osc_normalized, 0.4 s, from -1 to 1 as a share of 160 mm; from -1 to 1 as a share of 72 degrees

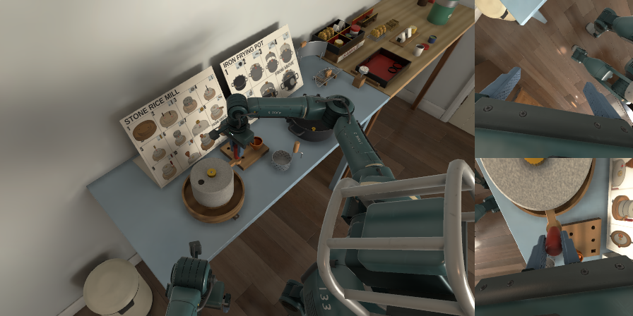R 503 -347 176, 0 0 -100, 94 -33 0, 24. L 360 147 233, 0 1 -100, -95 -31 0, 110. Base. Camera 214 267 1032, 25 -55 -80, -90 -44 1

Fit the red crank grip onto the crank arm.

[-0.001, 0.001, -0.043, 0.000, 0.000, 0.000, 1.00, 0.000, 0.000, 0.000, 0.000, 0.000, 0.000, -1.00, 0.000, 0.000, 0.000]
